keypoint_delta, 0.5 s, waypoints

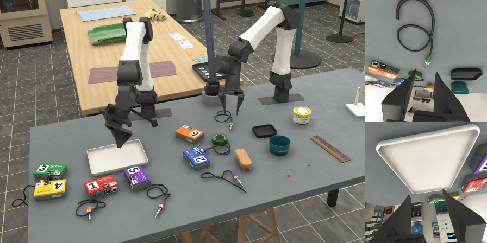R -263 759 1162, -55 81 -20, 36 2 -93, 75. L 163 776 1360, -11 85 -51, 98 0 -20, 45. Camera 831, -2 51 86, 100 4 0

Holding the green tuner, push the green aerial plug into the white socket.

R326502387531501558456498546 L500500500496500501505500499
